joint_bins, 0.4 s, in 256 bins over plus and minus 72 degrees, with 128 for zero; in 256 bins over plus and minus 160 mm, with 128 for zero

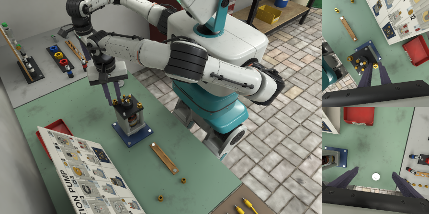R joints 118 75 -102 114 -77 101 -142, 378 -361 192, 0 0 -100, 4 -100 0, 128. L joints 123 -12 -112 74 131 -76 145, 403 -119 185, 0 0 -100, 94 -33 0, 23. Torso joints 340. Base. Camera 574 458 815, -36 -54 -76, -82 57 -1

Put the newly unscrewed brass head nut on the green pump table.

128 128 128 128 128 128 128 255 118 131 140 128 113 120 53 46 129 128 128 128
